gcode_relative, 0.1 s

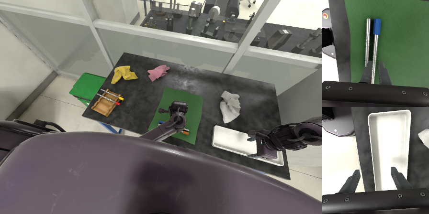R 329 -389 933, 0 0 -100, 100 -4 0, 71. L 389 -1 847, 0 0 -100, 100 -6 0, 14. Base. Head 15 62. Camera 117 13 1558, 45 12 -88, 26 -97 0

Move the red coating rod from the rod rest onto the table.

T2 G91 G1 X1.2 Y10.9 Z4.0 A0.0 B0.0 C-0.2 S17.0
